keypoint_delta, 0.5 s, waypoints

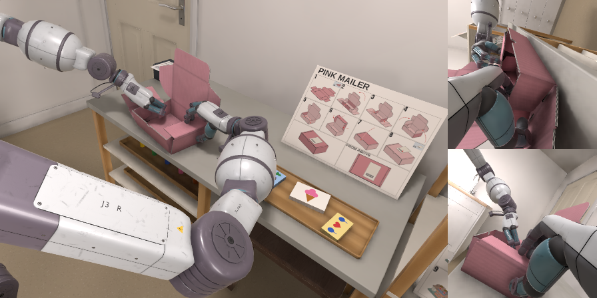R -53 568 868, -48 74 46, -53 -67 52, 52, tips 22 15 153, 29 86 155, 5 90 155. L -199 607 1022, 51 72 46, -72 7 69, 16, tips 24 -32 133, 26 -83 135, 9 -55 98. Base. Camera 641, 5 60 80, 100 -9 0

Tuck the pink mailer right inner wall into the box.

R500503501493490506509511490t500504500i500496499m500496499 L477469480503500497496501503t500499500i500501500m499499498 B500500500
